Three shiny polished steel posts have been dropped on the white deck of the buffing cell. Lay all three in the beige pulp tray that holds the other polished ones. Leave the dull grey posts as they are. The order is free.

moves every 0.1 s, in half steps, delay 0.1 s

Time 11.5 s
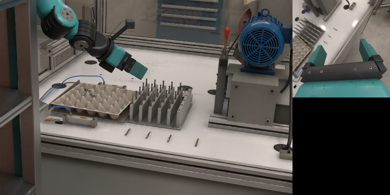C521 R497610593574555538546501411094e409534593

hold
R505510509500496500500
R511526524500490500492
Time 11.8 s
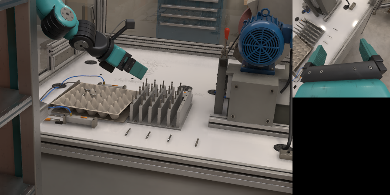C521 R497610593574555538546501411094e409534593

R518546540499482502500
R524562553497476503475
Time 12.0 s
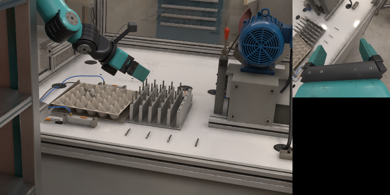C521 R499614597572556542550501413086e412534591

R531572562497472503500
R533576568499470502483
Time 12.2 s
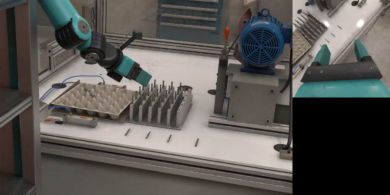C521 R502622603566557548558500419069e420535587

R533576568499470502500
R533578568497472503494
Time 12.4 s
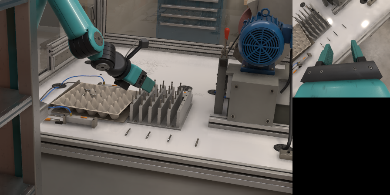C521 R505630610560558555567500426052e432539584

R533578568497472503500
R533578569497472503500
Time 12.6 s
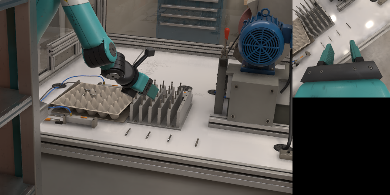C521 R509639618553560560575500434046e443543584

R532576566496474501500
R534576565496476501500
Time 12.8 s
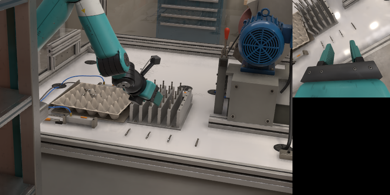C521 R513649627544561565583500444046e459553586

R534578567497476503500
R532576566497476503500
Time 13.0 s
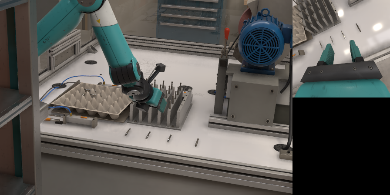C521 R516656633539562568586500449046e463557588

R534582565496476501500
R531580562496478501500
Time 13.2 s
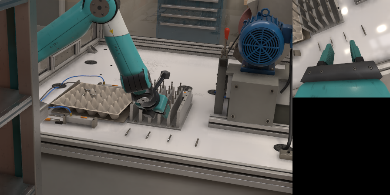C521 R520666642531564571591501460046e475568594

R527574557496480501500
R522562546498484501500
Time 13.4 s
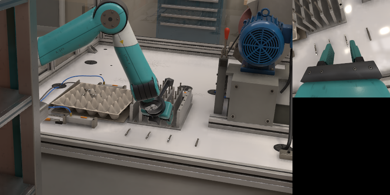C521 R523675648525565572594501467046e480577598

R515544531498490499500
R506526515
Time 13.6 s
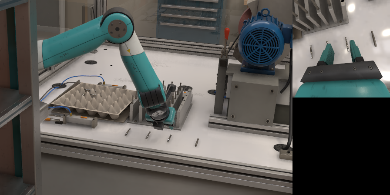C521 R525680652522566572596500471046e483582600

R504514505500498500500
R502504501
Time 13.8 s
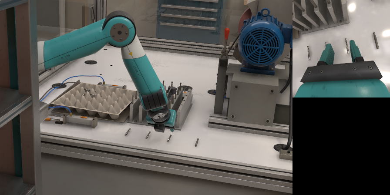C521 R525682653521566572596500472046e484584601

hold
hold
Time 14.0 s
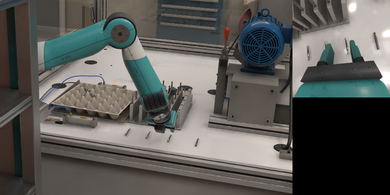C521 R525682653521566573596500472046e484584601

hold
R512510511500498500490
R521524521500496500480
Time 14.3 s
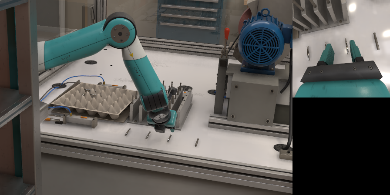C521 R525682653521566573596500472046e484584601

R521538523500494500500
R517540516500494500500
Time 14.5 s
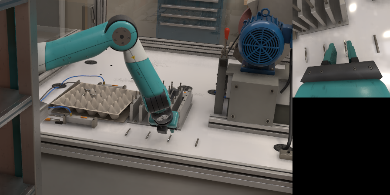C521 R528684655520566573596500474026e485587603

R511532509
R503520503
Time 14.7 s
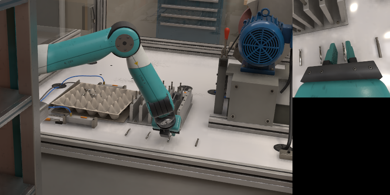C521 R530690657518566573597501476026e488594604

R500510500
R500506500
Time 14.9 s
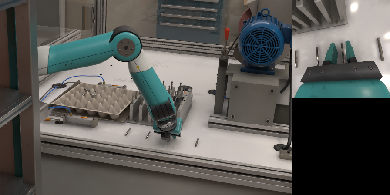C521 R530692657518566573597501476026e488595604

hold
hold
R500504500500500500474
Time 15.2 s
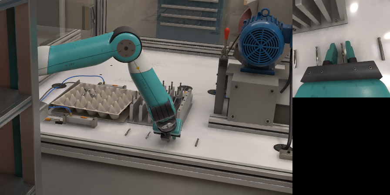C521 R530692657518565574597500476025e488595604

hold
hold
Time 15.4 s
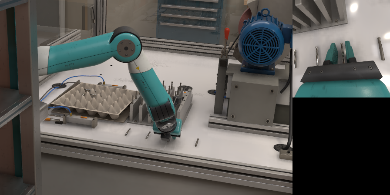C521 R530692657518565574597500476014e488595604

hold
R501492502
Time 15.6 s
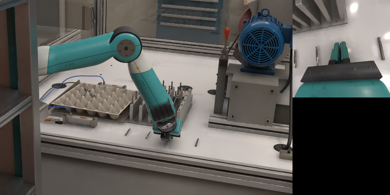C521 R530692657518565574597500476005e488595604

R501470502
R490442503500504500500
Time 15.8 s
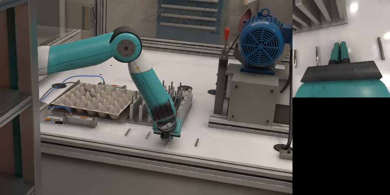C521 R530690657518565573597500476005e487593604

R473424506500508500500
R450422515500510500500
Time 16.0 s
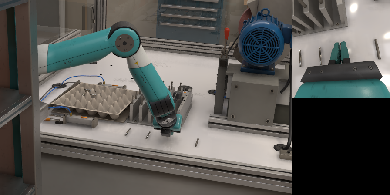C521 R529683658519565573597500474005e484584605

R430438525500508500500
R413452536500506500500
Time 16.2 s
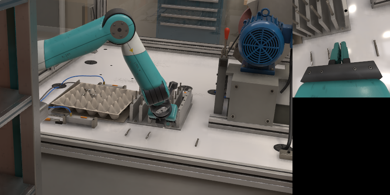C521 R523675660522565572596500470005e479575607

R408466542500504500500
R408476548500502500500
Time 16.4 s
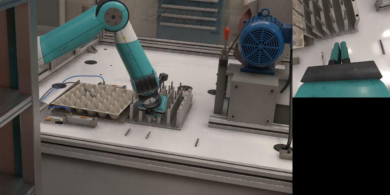C521 R515671663524565572595500469005e476572609

R408482555
R411488560
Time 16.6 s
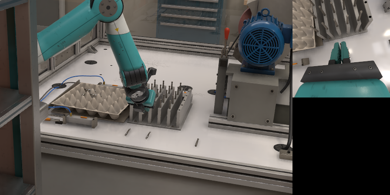C521 R505668668525565572595500468005e471567613

R413494565500498500500
R415498571501496502500
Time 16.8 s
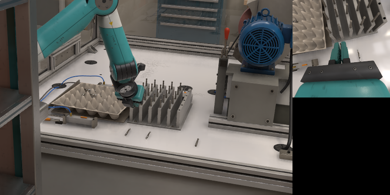C521 R493667675524565572595500468005e464563623

R418502574
R425506579500498500500
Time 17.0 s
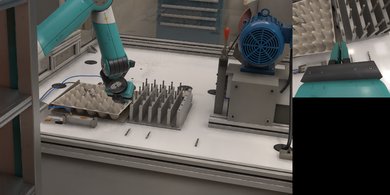C521 R486667681523565572595500469005e462562626

R431510585
R447514580
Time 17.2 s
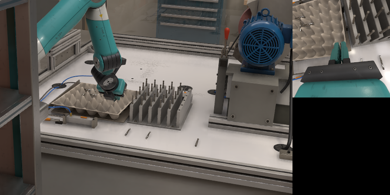C521 R477668690523565572595500470005e457562634

R461520572
R479520550
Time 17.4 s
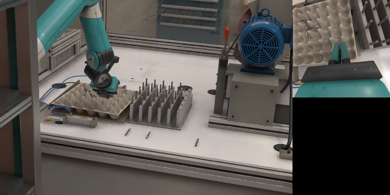C521 R470670701523565572595500470005e449564645

R492516529
R498510513498498501500
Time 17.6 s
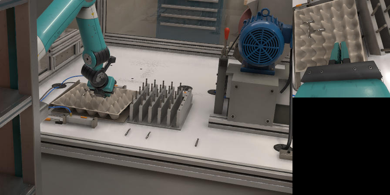C521 R469672705523565572595500470005e448566648

hold
R500500500500500500500
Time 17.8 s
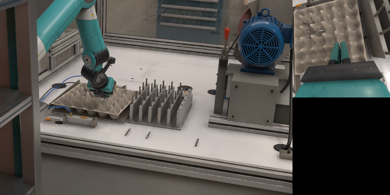C521 R469673706522566572595500470005e448566649

hold
hold
R509524503
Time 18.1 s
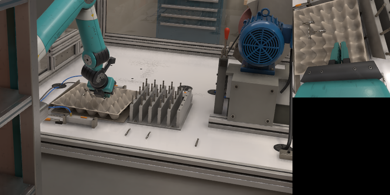C521 R469673707522566572595500470005e448566649

R516544506
R512546507
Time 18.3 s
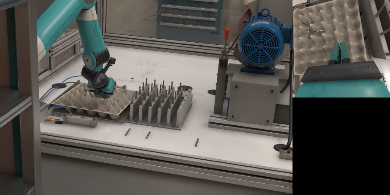C521 R470676707522566572596500470005e451571651

R505532503
R502520499
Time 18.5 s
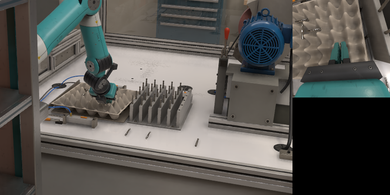C521 R471681708522566572596500470005e453574652

R499510498500500500510
R500504500500500500507
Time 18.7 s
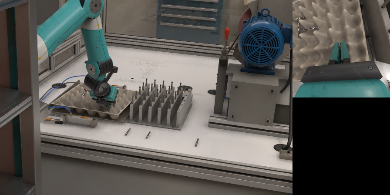C521 R471682708522566572596500470005e453575653

hold
hold
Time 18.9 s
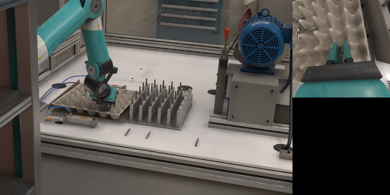C521 R471683708522566572596500470012e453575653

hold
hold
R500478500
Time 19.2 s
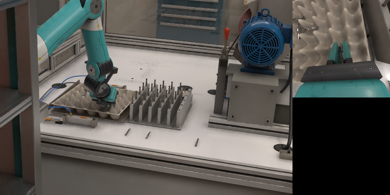C521 R471683708522566572596500470012e453575653

R501454496500500500509
R507434481500496500500
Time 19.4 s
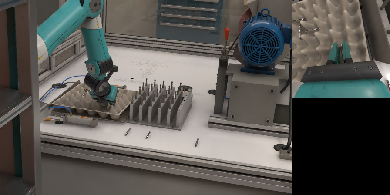C521 R471680708522566572596500470012e453574652

R516428462500494500532
R523438437498494501500
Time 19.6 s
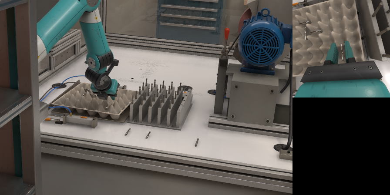C521 R473670703521566572596500472043e451565644

R531458420498496501503
R537474408
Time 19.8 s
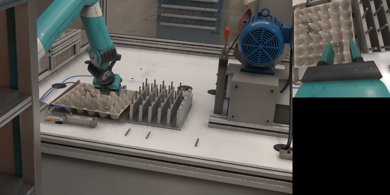C521 R475666697520566572596500474046e452562640

R538490403500498500500
R539506407
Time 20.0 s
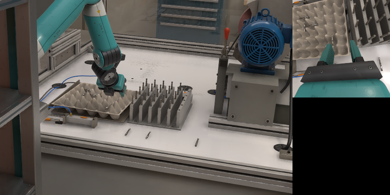C521 R480664684519566572597500474046e458559628

R541520406498500501500
R539536413
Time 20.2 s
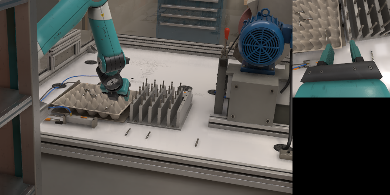C521 R484665677519567572597500475046e460560624

R537552422
R526558448498498501500
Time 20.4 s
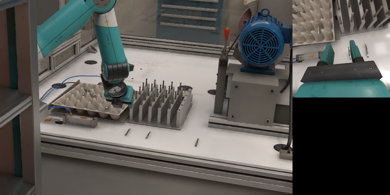C521 R489671665519567572597500474046e470566614

R513556475498496501500
R507542489500496500500
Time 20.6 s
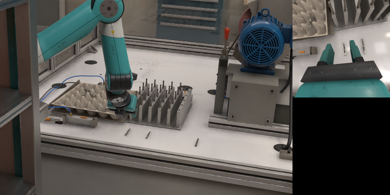C521 R491677662518568572597500476046e475571612

R503524497
R500508500
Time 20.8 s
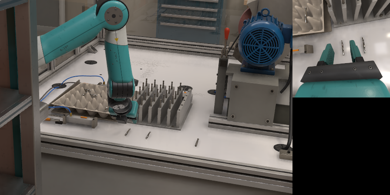C521 R491680662517567572597500477046e477573611

hold
hold
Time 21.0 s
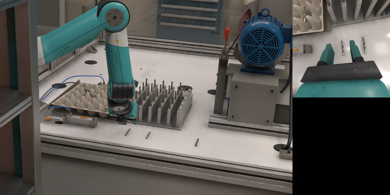C521 R491680662517567572597500477046e477575611

R502514514500500500490
R501530525500500500480
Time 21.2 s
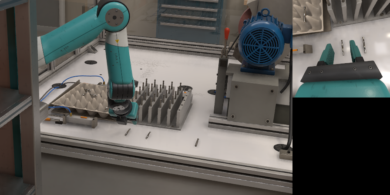C521 R491681662517567572597500477046e477575611

R501544525498502501500
R502544514500504500500
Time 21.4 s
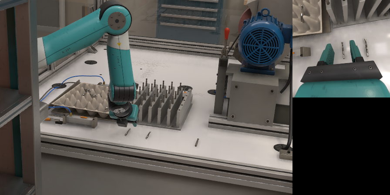C521 R491685665517567572597500477046e479578614

R500534508
R501520502
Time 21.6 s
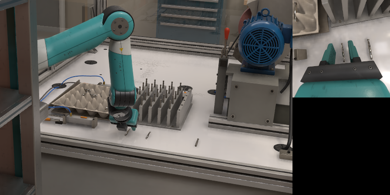C521 R492690667518567572597500475027e481582616

R498510501
R500506500
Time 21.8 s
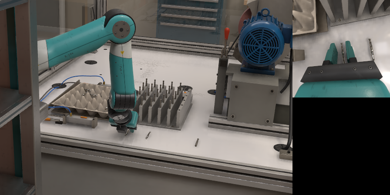C521 R492691667518567572597500475026e482585617

hold
hold
R500502500500500500474
